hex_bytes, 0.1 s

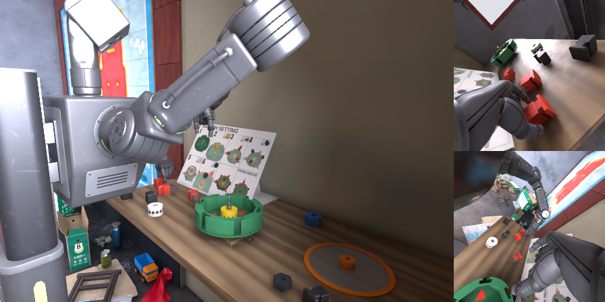R -67 114 789, 0 100 0, -59 0 81, 43, tips 12 1 105, 12 77 106, 6 37 62, -8 34 55, -17 33 50. L -271 376 1102, 0 100 0, -59 0 80, 28, tips 13 -11 105, 13 -67 105, 6 -36 62, -8 -34 56, -18 -33 50. Base. Camera 407, 0 21 98, 100 -2 0

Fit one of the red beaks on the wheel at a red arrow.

80080080080080080076D800800800800800800800800800800800800800800800800800800800800800DC48017E680080081C801800800800800800800800800800800800800
